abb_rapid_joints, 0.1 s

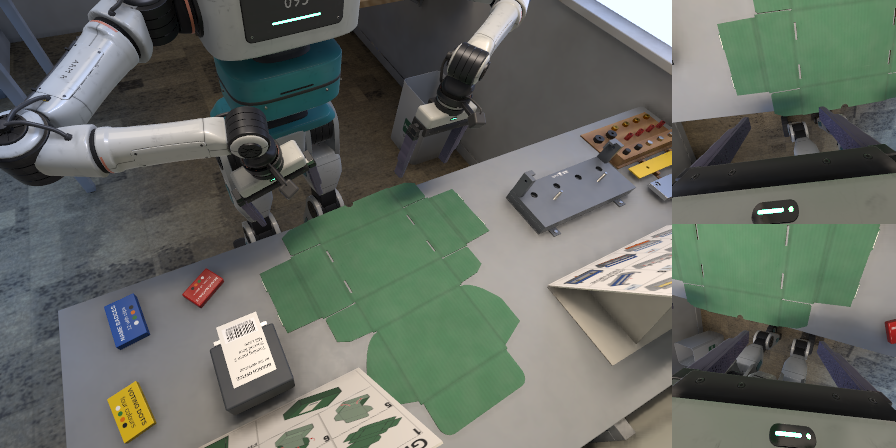R joints 76 50 -84 125 -91 78 73, 337 -118 114, -9 26 -96, -2 -97 -26, 128. L joints 81 62 -89 125 -95 82 62, 365 223 106, 0 -10 -100, -1 -100 10, 128. Torso joints 386. Base. Camera 777 -290 749, -46 31 -83, 49 87 6
T_ROB_R: MoveAbsJ [75.6,50.4,-83.7,124.6,-90.8,78.3,73.4], vmax, fine, tool0;
T_ROB_R: g_MoveTo 128.0;
T_ROB_L: MoveAbsJ [80.5,62.1,-88.8,124.8,-95.4,81.7,62.0], vmax, fine, tool0;
T_ROB_L: g_MoveTo 128.0;
Set_torso [385.7];
Set_base [0.0,0.0,0.0];

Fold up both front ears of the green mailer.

T_ROB_R: MoveAbsJ [76.5,47.7,-84.7,124.0,-95.9,82.7,76.0], vmax, fine, tool0;
T_ROB_L: MoveAbsJ [80.5,62.1,-88.9,124.8,-95.5,81.6,62.0], vmax, fine, tool0;
